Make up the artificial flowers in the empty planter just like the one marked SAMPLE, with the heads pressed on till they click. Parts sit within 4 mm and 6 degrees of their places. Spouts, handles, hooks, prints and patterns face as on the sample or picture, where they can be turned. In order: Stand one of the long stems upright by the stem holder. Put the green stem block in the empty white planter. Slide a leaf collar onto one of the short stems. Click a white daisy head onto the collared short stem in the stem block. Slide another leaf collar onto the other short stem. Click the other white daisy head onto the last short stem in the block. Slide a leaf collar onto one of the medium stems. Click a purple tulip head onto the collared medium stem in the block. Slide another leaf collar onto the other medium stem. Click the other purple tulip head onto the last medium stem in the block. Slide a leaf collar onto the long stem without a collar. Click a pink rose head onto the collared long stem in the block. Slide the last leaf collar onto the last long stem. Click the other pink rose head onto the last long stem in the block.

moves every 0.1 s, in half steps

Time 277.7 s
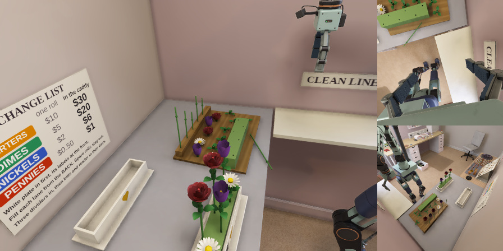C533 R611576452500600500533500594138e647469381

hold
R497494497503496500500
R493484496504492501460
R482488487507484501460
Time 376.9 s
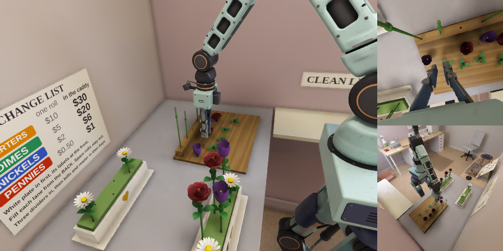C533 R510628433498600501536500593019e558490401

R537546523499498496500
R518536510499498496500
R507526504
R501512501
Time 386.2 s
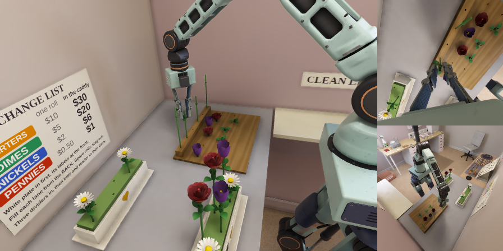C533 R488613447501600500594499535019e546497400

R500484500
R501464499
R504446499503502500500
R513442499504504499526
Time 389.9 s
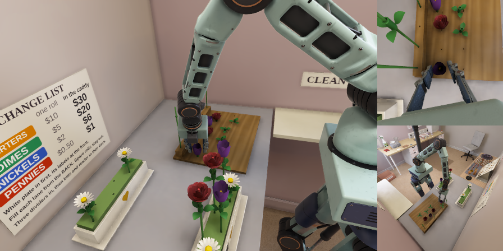C533 R499640424505591541599500489044e526501359

hold
hold
hold
hold
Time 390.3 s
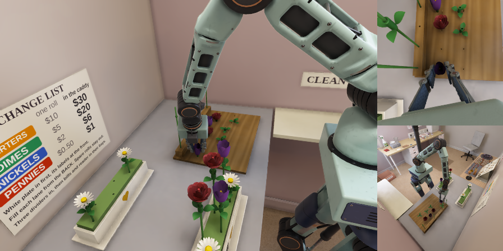C533 R499640424505591541599500489028e526501359

hold
hold
hold
hold
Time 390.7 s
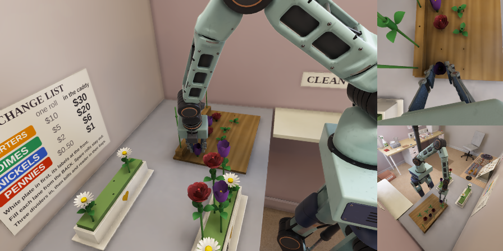C533 R499640424505591541599500489031e526501359

hold
hold
R500484500
R501464501500498500500
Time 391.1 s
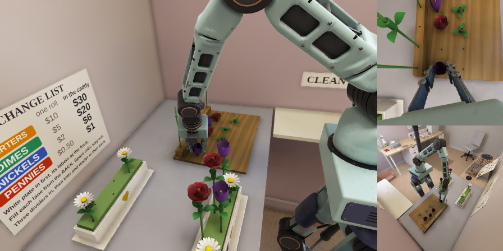C533 R499639424505591541599499489033e527501359

R500440503500494500500
R500422506500488500500e556442515
R497408511499482499500e570434523
R494400517499478499500
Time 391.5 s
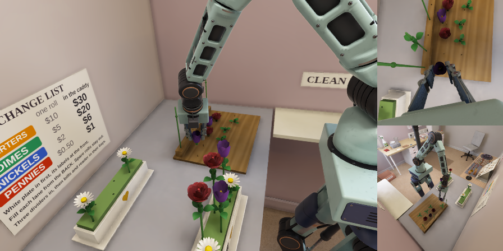C533 R499623425501591541600500498033e539489362

R490400524497476500500
R486404531500474500500
R481408541500474500500
R478412546500476500500
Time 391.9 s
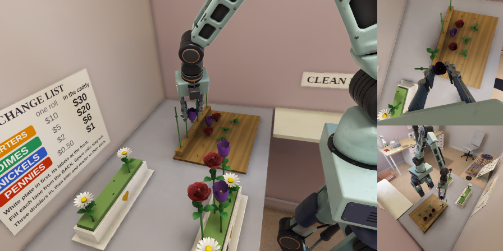C533 R496601432493592539598500517034e555478367

R474426556500478500500
R471444562503478500500
R474484553503482500500
R483522537501488501500
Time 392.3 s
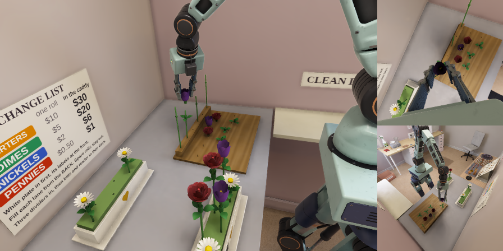C533 R491590444488592538595499532034e559477373

R490536518
R496526504
R499512499
hold
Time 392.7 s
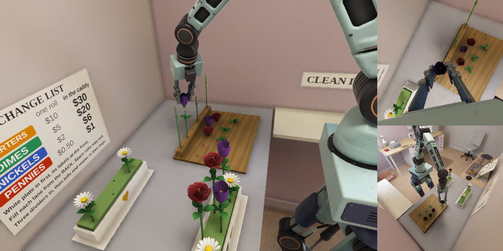C533 R489595446486591538594500535034e555480375

hold
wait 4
R503502500
R503504500
R503506500
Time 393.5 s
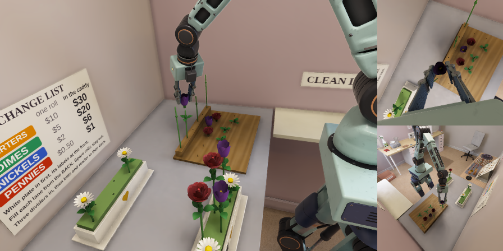C533 R490596446486591538594500535034e555480375

R503508500
R501510499
R500508500
R500508500
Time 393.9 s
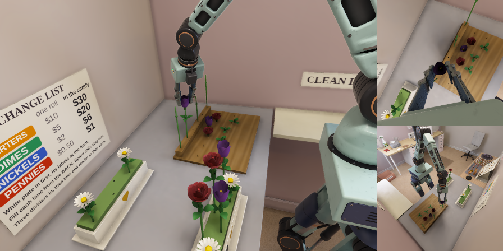C533 R490598446486591538594500535034e555480376

R501508501
R500510500
R500510500
R499510501
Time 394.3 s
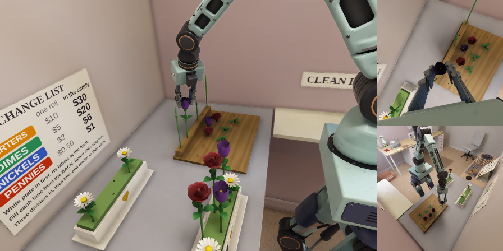C533 R490600446486591538594500535034e554481376

R499510501
R497510500
R497512500
R497514500
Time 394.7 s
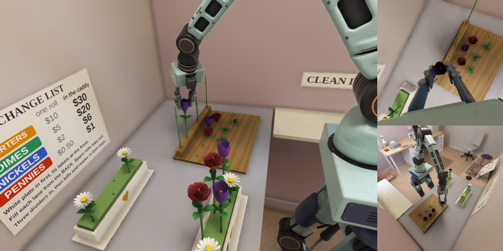C533 R490602446486591538594500534034e552482376

R497514500
R500512500
R500514500
hold
hold
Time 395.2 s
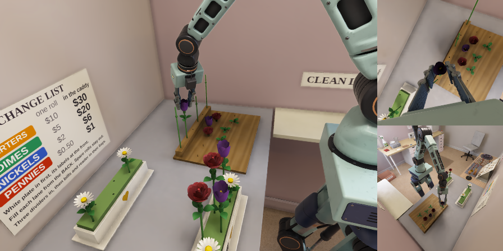C533 R489602446485591539594500535034e551482376

R500490500500500500500
R501468501
R499444501
R499436499500498500500
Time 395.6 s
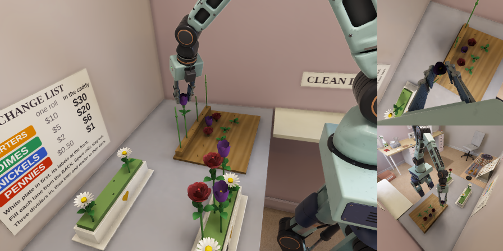C533 R489594446485591539594500535034e555480375

R486426491499490499500
R469418480499482499500
R452420466499478499500
R440434456496476499500
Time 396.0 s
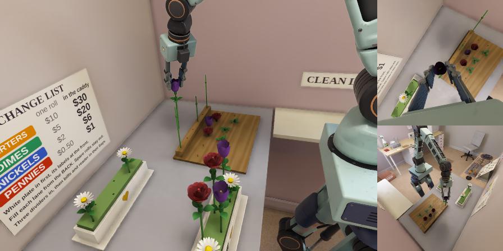C533 R481577441481592536588500547034e562476373

R430448448496472499500
R423458444497470500500
R420466438499468501500
R420474436500466500500
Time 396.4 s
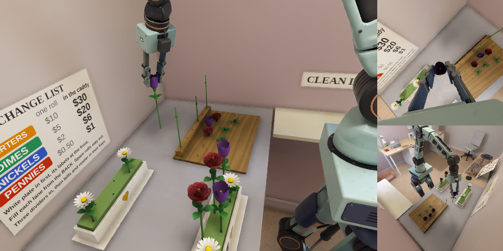C533 R464568429474592529575501566034e559477373

R419484434501468501500
R417494433500468503500
R423506433500470503500
R426520436501472504500
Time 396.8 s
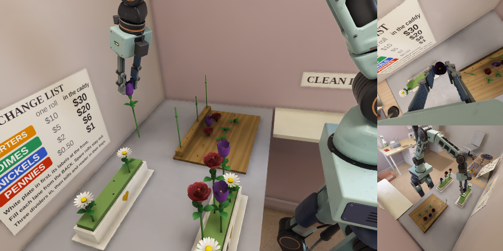C533 R447568415468592522558501581034e552481373

R435540443501474504500
R450558454501478504500
R469564471501486504500
R489560489500492503500
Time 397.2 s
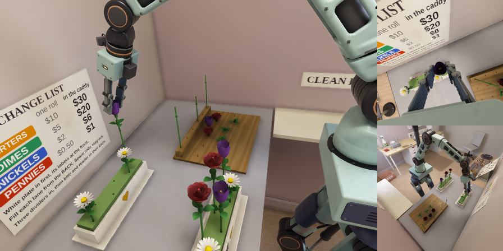C533 R437580406463591519546501589034e544486373

R499544499
R501528501
R501512501
hold
